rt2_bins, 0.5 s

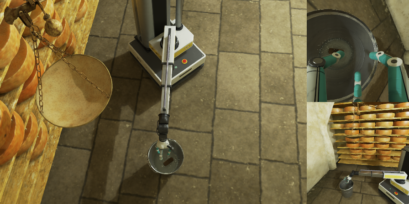R 765 -623 303, 44 -37 -82, -39 -90 20, 68, tips 0 -45 147, 34 21 146, -35 20 146. Camera 1155 -863 2384, -35 20 -92, 60 80 -5

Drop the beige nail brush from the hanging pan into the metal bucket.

0 126 130 139 115 114 128 94 128 121 128 136 133 128 121 133 128
